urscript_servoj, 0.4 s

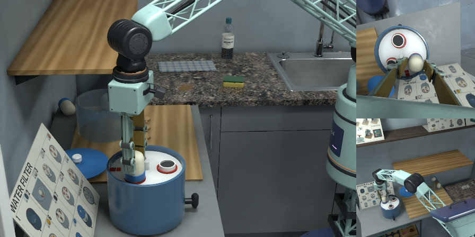R joints -31 53 59 0 68 -130, 887 512 210, 0 0 -100, 33 94 0, 63. Torso joints 216. Camera 837 1749 946, -5 -89 -45, -100 5 0
servoj([-0.5390, 0.9304, 1.0318, -0.0013, 1.1830, -2.2670])
rq_move(164)
set_torso([0.216])

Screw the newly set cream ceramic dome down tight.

servoj([-0.5395, 0.9297, 1.0332, -0.0030, 1.1816, -2.7358])
rq_move(197)
